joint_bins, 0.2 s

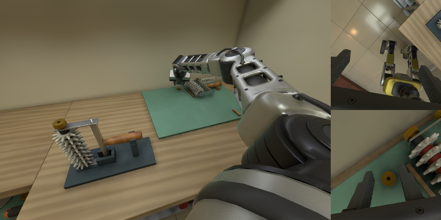R joints 97 59 -120 49 -104 46 55, 565 -660 918, 39 -51 -77, -79 -62 0, 40. L joints -21 147 56 75 140 -115 36, 365 233 1301, 0 0 -100, 0 -100 0, 110. Torso joints 383. Base. Head -46 37. Camera 101 -62 1271, 56 -57 -60, -72 -70 0

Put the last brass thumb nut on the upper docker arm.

119 126 128 124 129 121 131 92 128 128 128 128 128 128 128 255 128 128 128 128 128 128
